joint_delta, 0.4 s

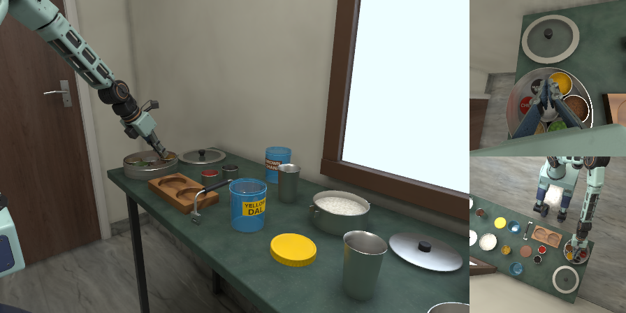R joints -59 44 -29 103 16 6 17, 584 325 62, 57 10 -82, 17 -99 0, 3. Torso joints 324. Camera 76 -593 375, 66 69 -31, 72 -69 0

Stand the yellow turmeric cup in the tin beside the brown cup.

R503505504500501494500515
